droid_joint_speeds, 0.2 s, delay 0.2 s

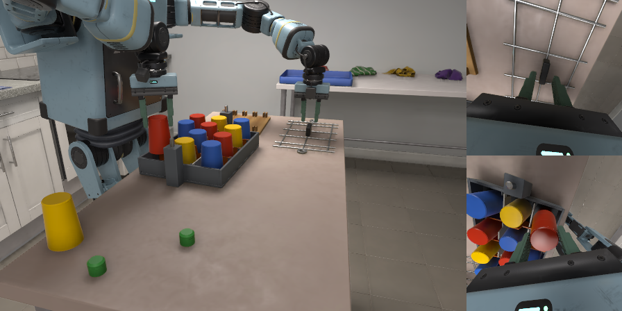R joints 111 40 -118 138 -98 70 -28, 266 -155 138, 0 0 -100, -82 -58 0, 52. L joints 97 36 -116 68 -80 66 -52, 550 311 63, 0 1 -100, 99 13 0, 33. Torso joints 517. Base. Camera 817 -834 386, -41 83 -37, 90 44 -1

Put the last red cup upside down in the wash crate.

[-0.22, -0.06, -0.11, -0.09, -0.28, -0.07, 0.07, 0.56, 0.00, 0.00, 0.00, 0.00, 0.00, 0.00, 0.00, 0.70, 0.000, 0.000, 0.000, 0.00]
